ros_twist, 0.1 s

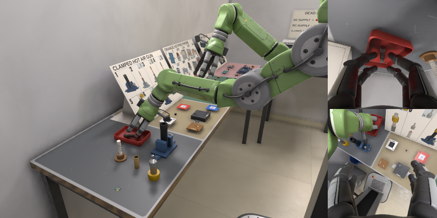R 431 -138 231, 32 33 -89, 35 -91 -21, 126, tips 18 -74 147, 18 74 147, -18 74 147, -18 -74 147. L 657 59 40, 56 13 -82, -24 97 0, 23, tips 19 20 147, 18 -19 147, -18 -19 147, -18 19 147. Base. Camera 262 742 492, 33 -85 -42, -94 -35 -3

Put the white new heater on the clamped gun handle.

right_twist: {linear: {x: 0.000, y: 0.000, z: 0.000}, angular: {x: 0.00, y: 0.00, z: 0.00}}
right_gripper: {position: 0.126}
right_thumb: {thumb_x: 0.000, thumb_y: 0.000, thumb_z: 0.000}
right_index: {index_x: 0.000, index_y: 0.000, index_z: 0.000}
right_middle: {middle_x: 0.000, middle_y: 0.000, middle_z: 0.000}
right_ring: {ring_x: 0.000, ring_y: 0.000, ring_z: 0.000}
left_twist: {linear: {x: -0.001, y: 0.014, z: 0.090}, angular: {x: 0.00, y: 0.07, z: 0.00}}
left_gripper: {position: 0.024}
left_thumb: {thumb_x: 0.000, thumb_y: 0.000, thumb_z: 0.000}
left_index: {index_x: 0.000, index_y: 0.000, index_z: 0.000}
left_middle: {middle_x: 0.000, middle_y: 0.000, middle_z: 0.000}
left_ring: {ring_x: 0.000, ring_y: 0.000, ring_z: 0.000}
cmd_vel: {linear: {x: 0.000, y: 0.000}, angular: {z: 0.00}}
